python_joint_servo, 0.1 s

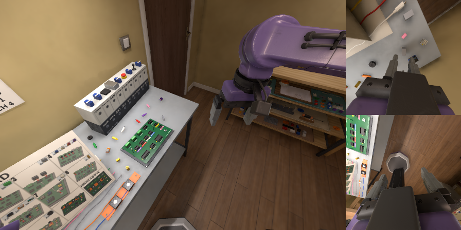R joints 163 44 45 117 -10 -104 83, 382 -185 1241, 0 0 -100, 0 -100 0, 94. L joints 120 37 -63 79 60 -62 114, 227 738 960, -10 4 -99, -17 98 6, 31. Torso joints 829. Base. Camera 130 -3 1544, 68 -3 -74, -5 -100 0
right.servo_j([2.849, 0.775, 0.794, 2.048, -0.177, -1.810, 1.453])
right.gripper.move(0.094)
left.servo_j([2.102, 0.651, -1.107, 1.373, 1.045, -1.075, 1.987])
left.gripper.move(0.031)
torso.move(0.829)
base.move(0.000, 0.000, 0.000)

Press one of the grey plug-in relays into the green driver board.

right.servo_j([2.851, 0.776, 0.793, 2.050, -0.176, -1.811, 1.455])
left.servo_j([1.965, 0.689, -1.020, 1.298, 1.042, -1.043, 2.146])
